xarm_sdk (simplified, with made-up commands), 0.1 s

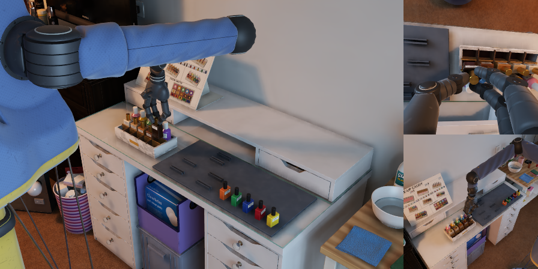R 717 -9 165, 2 8 -100, 17 98 8, 2, tips 0 -13 176, 15 16 178, -15 8 177. Base. Camera -639 -1132 1136, 71 48 -51, 55 -83 -1
arm.set_servo_cartesian([717.2, -9.0, 165.4, 175.3, 0.5, 170.2])
arm.set_gripper_position(12)
arm.move_thumb(0.0, -12.9, 176.2)
arm.move_index(15.2, 15.6, 177.8)
arm.move_middle(-15.2, 7.9, 176.7)
base.move(0.0, 0.0, 0.0)

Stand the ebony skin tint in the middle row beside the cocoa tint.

arm.set_servo_cartesian([718.4, -10.3, 159.2, 175.6, 0.2, 168.7])
arm.set_gripper_position(0)
arm.move_thumb(0.0, -2.8, 172.3)
arm.move_index(15.2, 1.6, 171.8)
arm.move_middle(-15.2, 6.9, 176.7)
